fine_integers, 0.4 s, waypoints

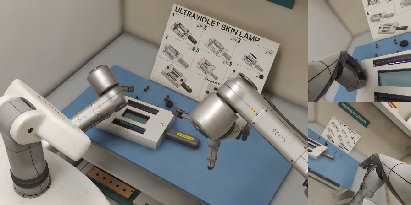R 488 -170 367, 0 0 -100, 100 0 0, 104, tips 9 -10 133, 25 112 135, 7 113 135, -11 113 131. L 662 346 73, 0 0 -100, -77 -64 0, 22, tips 15 -32 134, 26 -70 136, 7 -70 135, -10 -44 71. Base. Camera -280 -513 1315, 58 42 -70, 60 -80 2
48817,-17034,36719,-22199,-22205,26,10370,876,-998,13307,2490,11226,13492,653,11269,13534,-1139,11309,13134,66225,34640,7343,28443,-13303,-20,2202,1549,-3212,13450,2558,-7018,13575,672,-7048,13544,-1031,-4387,7149,0,0,0

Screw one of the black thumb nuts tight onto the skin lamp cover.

48714,-16873,36788,-22208,-22217,21,10370,876,-993,13308,2491,11221,13493,655,11266,13535,-1140,11305,13136,66285,34824,7394,19724,-24431,7,414,1665,-4832,12905,2462,-6016,13352,674,-6145,13231,-1130,-4392,6662,3,-1,-3
